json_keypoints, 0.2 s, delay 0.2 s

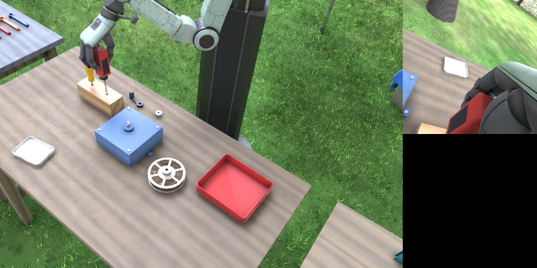R 334 -414 223, 2 5 -100, 76 -65 -2, 35, tips 9 28 147, 31 79 149, 8 84 149, -14 52 67. Camera 1288 113 1021, -67 -10 -74, -22 97 7
{"arm": {"points": [332.0, -419.6, 343.3, 313.5, -396.3, 223.8, 355.2, -431.7, 223.0], "thumb": [9.4, 27.7, 147.3], "index": [30.6, 79.0, 149.4], "middle": [8.2, 83.9, 149.5], "ring": [-13.9, 52.1, 67.4]}}

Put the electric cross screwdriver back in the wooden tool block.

{"arm": {"points": [332.2, -418.8, 325.2, 319.2, -400.6, 205.6, 349.7, -426.4, 205.1], "thumb": [12.8, 64.5, 135.4], "index": [28.6, 62.9, 144.4], "middle": [7.1, 66.0, 143.2], "ring": [-13.3, 51.4, 67.5]}}
